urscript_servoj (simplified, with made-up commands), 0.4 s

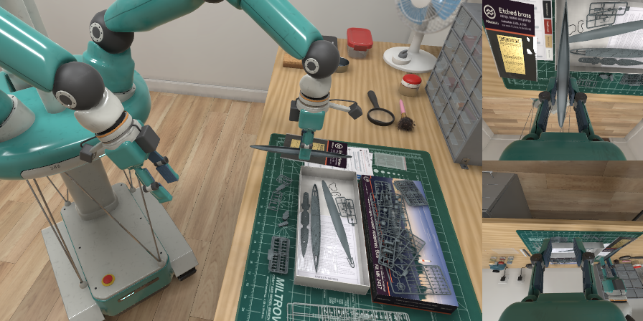R joints -31 46 93 -17 28 -8, 539 108 924, 28 34 -90, -76 64 0, 40. L joints 24 46 64 -20 63 -149, 562 452 859, 1 0 -100, 73 -68 1, 20. Torso joints 515. Camera 978 -24 1402, -60 41 -69, 57 82 0
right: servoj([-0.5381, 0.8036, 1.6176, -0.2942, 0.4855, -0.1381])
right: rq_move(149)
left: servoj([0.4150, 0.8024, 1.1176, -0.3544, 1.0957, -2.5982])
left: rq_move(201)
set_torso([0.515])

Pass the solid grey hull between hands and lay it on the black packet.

right: servoj([-0.5384, 0.8040, 1.6168, -0.2950, 0.4860, -0.1372])
left: servoj([0.5905, 0.8271, 1.0226, -0.3206, 1.1105, -2.8241])
left: rq_move(227)
